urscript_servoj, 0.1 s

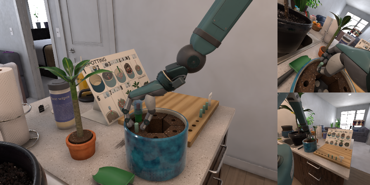R joints -57 36 111 -12 22, 368 519 1064, -9 27 -96, 77 62 10, 22, tips 15 28 124, 24 65 125, 6 65 125. Torso joints 790. Base. Camera -84 759 1358, 82 -45 -36, -49 -87 -3
servoj([-0.9897, 0.6317, 1.9360, -0.2180, 0.3907])
rq_move(197)
set_thumb([0.015, 0.028, 0.124])
set_index([0.024, 0.065, 0.125])
set_middle([0.006, 0.065, 0.125])
set_torso([0.790])
set_base([0.000, 0.000, 0.0000])

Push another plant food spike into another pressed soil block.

rq_move(196)
set_index([0.025, 0.065, 0.125])
set_middle([0.006, 0.066, 0.125])
set_base([0.000, 0.000, 0.0004])
